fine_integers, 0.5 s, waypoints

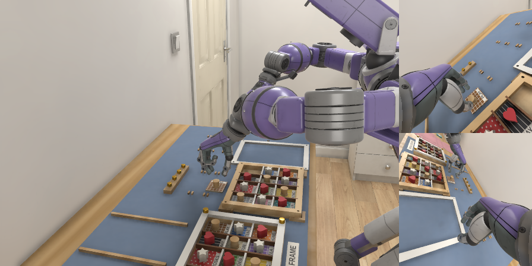R 453 -134 105, 0 0 -100, 64 77 0, 27, tips 15 26 125, 24 68 126, 6 68 126, -10 40 66. L 518 198 67, 0 0 -100, -98 21 0, 29, tips 15 -25 124, 23 -69 126, 7 -69 125, -10 -40 66. Base. Camera 289 1052 531, 29 -89 -37, -96 -29 -5
45273,-13408,10536,-10658,-29547,-22,2695,1535,2600,12472,2375,6769,12589,642,6822,12555,-998,4014,6601,51753,19761,6725,-19694,24463,-2,2892,1476,-2511,12426,2350,-6915,12562,685,-6892,12501,-983,-4024,6573,0,0,0

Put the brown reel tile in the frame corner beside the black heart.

45266,-13410,10521,-10656,-29544,-24,2721,1525,2611,12472,2372,6772,12588,640,6829,12552,-1000,4042,6559,52166,19874,3864,-20776,23585,35,2906,1490,-2502,12428,2431,-6878,12557,684,-6898,12498,-985,-4068,6610,1,-18,0
